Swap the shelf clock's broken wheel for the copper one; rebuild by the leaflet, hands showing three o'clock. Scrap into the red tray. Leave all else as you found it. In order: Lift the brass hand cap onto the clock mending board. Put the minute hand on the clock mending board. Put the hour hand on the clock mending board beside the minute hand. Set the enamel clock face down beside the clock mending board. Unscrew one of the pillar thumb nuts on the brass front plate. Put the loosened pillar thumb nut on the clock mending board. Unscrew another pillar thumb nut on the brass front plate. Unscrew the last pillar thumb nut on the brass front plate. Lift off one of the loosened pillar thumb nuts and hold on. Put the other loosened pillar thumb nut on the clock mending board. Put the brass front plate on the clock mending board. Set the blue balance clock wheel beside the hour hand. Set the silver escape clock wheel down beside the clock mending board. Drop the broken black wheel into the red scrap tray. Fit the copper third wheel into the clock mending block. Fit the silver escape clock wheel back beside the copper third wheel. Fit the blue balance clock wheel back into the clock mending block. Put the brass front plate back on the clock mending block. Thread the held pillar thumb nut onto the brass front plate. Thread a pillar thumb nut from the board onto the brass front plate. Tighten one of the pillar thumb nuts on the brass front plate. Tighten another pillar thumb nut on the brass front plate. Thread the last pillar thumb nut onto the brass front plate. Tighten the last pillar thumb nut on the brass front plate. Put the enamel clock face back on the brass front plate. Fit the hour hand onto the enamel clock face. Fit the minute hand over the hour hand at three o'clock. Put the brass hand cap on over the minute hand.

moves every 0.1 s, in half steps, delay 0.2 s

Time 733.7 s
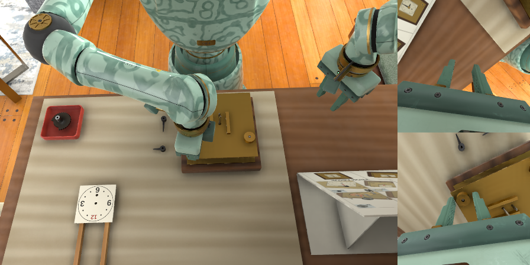C564 R491655309500600499497501600036e427598342 L571647336499600499448500585036e627588384

R500498500500386500500
R500498500500384500500
R499498502500384500500
R499500502500384500500
R500498500500386500500
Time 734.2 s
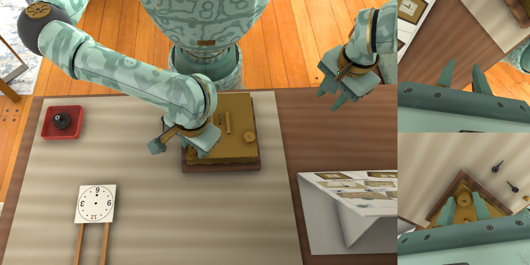C564 R491654309500600499409500541036e427593343 L571647336499600499448500585036e627588384

R499498502502386501500
R499498502500386500500
R500498500500386500500
R500498500500384500500
R499498502500384500500
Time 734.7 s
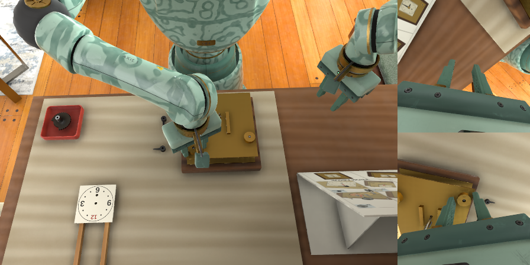C564 R491655309499600499423499436036e428589343 L571647336499600499448500585036e627588384

R499498502502384501500
R499500502502386501500e502496501
R502498501501384498500
R500498500501386498500
R498498499502386501500
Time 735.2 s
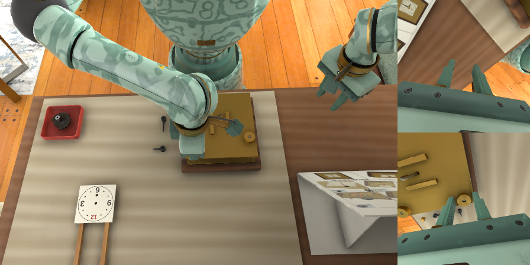C564 R491655309499600499523499403036e429586343 L571647336499600499448500585036e627588384

R499500502502384501500
R501500503500384500500
R499498502500384500500
R499498502500386500500
R500498500500394500500
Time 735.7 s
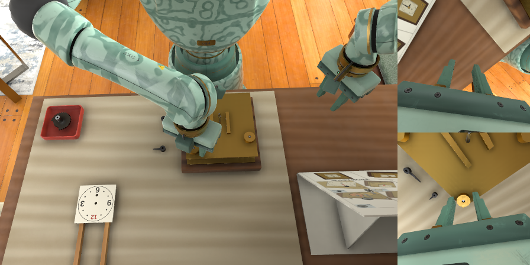C564 R491655309500600499594500467036e430584344 L571647336499600499448500585036e627588384

R500498500502436501500
R499500502502478501500
hold
hold
R500498500498550499464
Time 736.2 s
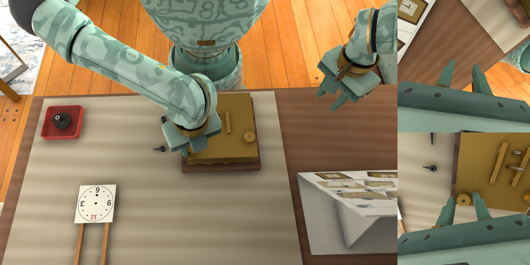C564 R491654309500600500592501539036e430583344 L571647336499600499448500585036e627588384

R500498500498598499500
R499498502500614500500
R501498503500616500500
R501498503498616499500
R501498503500616500500
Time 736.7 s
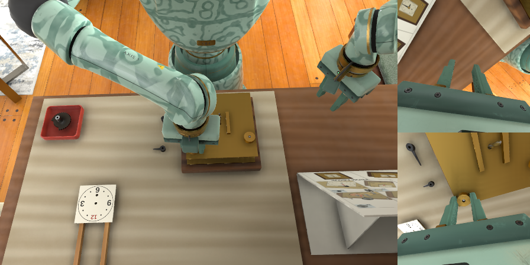C564 R491655309500600499598500481026e430584344 L571647336499600499448500585036e627588384

R501498503500614500500
R501498503500616500500
R501498503498616499500
R502498501498614499500
R502498501498614499500
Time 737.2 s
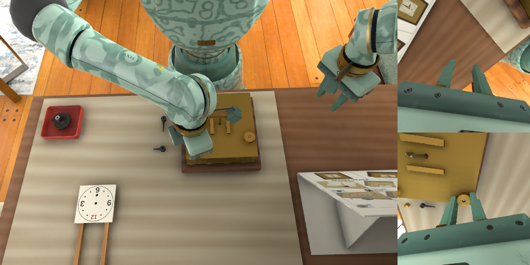C564 R491655309500600499526499403026e429586343 L571647336499600499448500585036e627588384

R502498501498614499500
R502498501497616501500
R502498501497614501500e496516498
R502498501497616501500
R502498501498616499500
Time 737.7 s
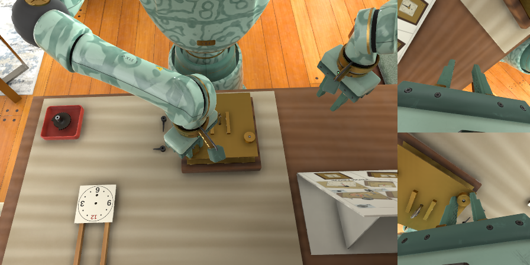C564 R491655309500600499418499442026e428590343 L571647336499600499448500585036e627588384

R502498501498614499500
R502498501498616499500
R502498501500614500500
R502498501500614500500
R502498501498616499500
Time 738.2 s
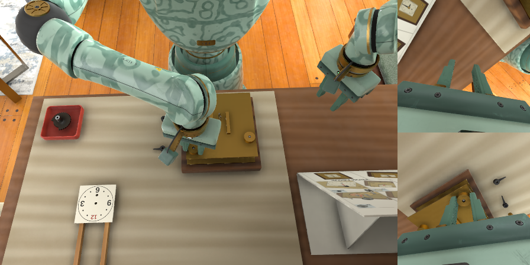C564 R491655309500600499408500538026e427593343 L571647336499600499448500585036e627588384

R502498501498616499500
R502498501498614499500
R502498501498614499500
R502498501498616499500
R502498501498608499500
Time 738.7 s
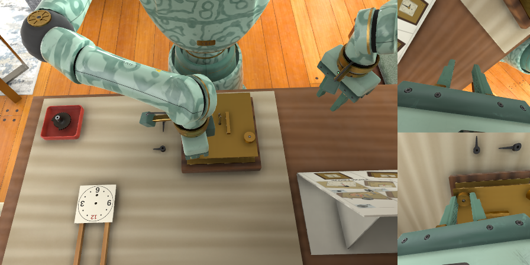C564 R491655309499600499493501600026e427598342 L571647336499600499448500585036e627588384

R502498501498566499500
R502498501498522499500
hold
hold
R502498501500448500510
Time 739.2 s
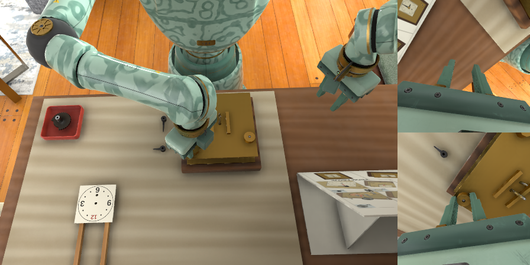C564 R491655309499600500563501578026e427602342 L571647336499600499448500585036e627588384

R502498501500400500500
R502498501500384500500
R499498502500384500500
R497498501500384500500
R499500502500384500500
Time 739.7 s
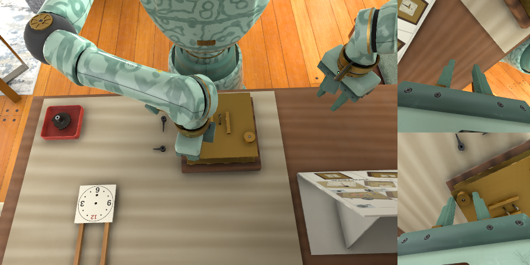C564 R491655309499600499497501600036e427598342 L571647336499600499448500585036e627588384

R499498502500384500500
R499498502500384500500
R500498500500386500500
R500500500502386501500
R500498500502384501500
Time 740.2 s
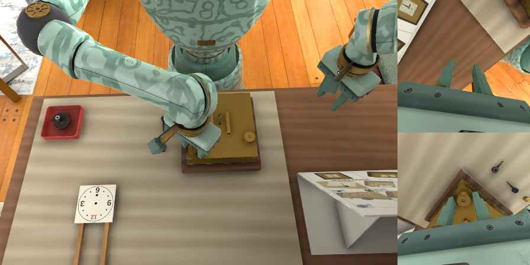C564 R491655309499600499409500541036e427593343 L571647336499600499448500585036e627588384

R499498502500384500500
R499498502501384498500
R499498502502386501500
R502498501500386500500
R500498500500386500500
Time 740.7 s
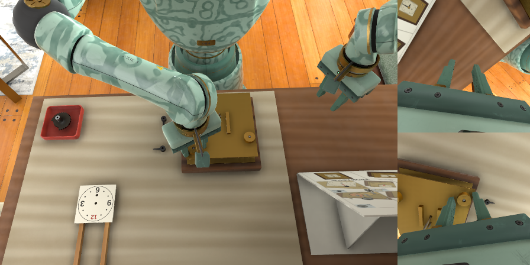C564 R491655309500600499423499436036e428589343 L571647336499600499448500585036e627588384

R499498502502386501500
R499500502502384501500
R500498500501384498500
R499498502501384498500
R499498502500384500500
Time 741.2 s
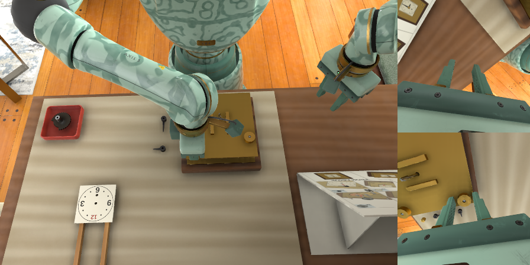C564 R491655309499600499511499401036e429586343 L571647336499600499448500585036e627588384

R500500500500384500500
R500500500502386501500
R500498500502384501500
R499498502500386500500
R499498502500392500500
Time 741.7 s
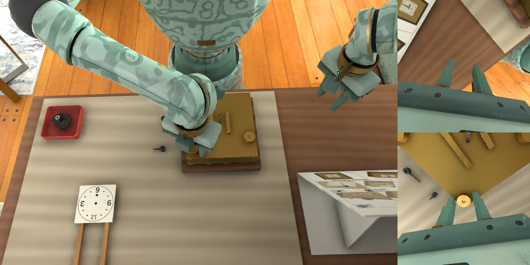C564 R491655309500600499594500467036e430584344 L571647336499600499448500585036e627588384

R499498502500434500500
R502498501500478500500
hold
R499500502
R499500502500510500464
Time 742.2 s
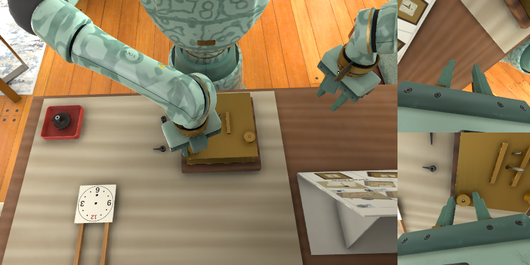C564 R491655309500600499592500539036e430583344 L571647336499600499448500585036e627588384

R499498502500550500500
R501498503500592500500
R501498503500612500500
R501498503500612500500
R501498503500584500500
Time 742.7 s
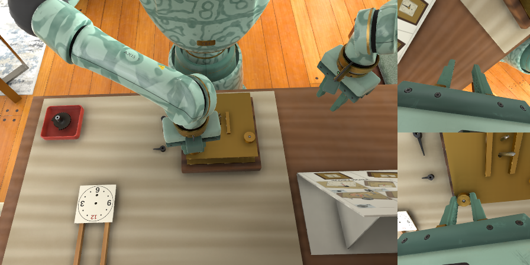C564 R491655309500600499600500492026e430584344 L571647336499600499448500585036e627588384

R501498503499552502500e499512497
R501498503499540502500
R501498503500538500500
R501498503500538500500
R501498503500544500500
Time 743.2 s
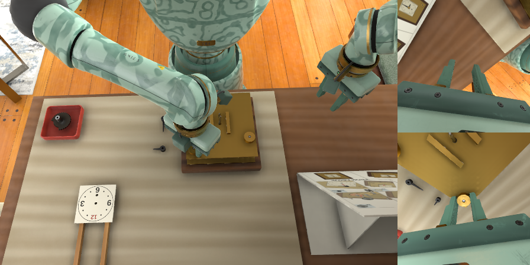C564 R491655309499600499577500436026e429586343 L571647336499600499448500585036e627588384

R501498503500570500500
R501498503498600499500
R501498503498614499500
R501498503498616499500
R502498501498614499500
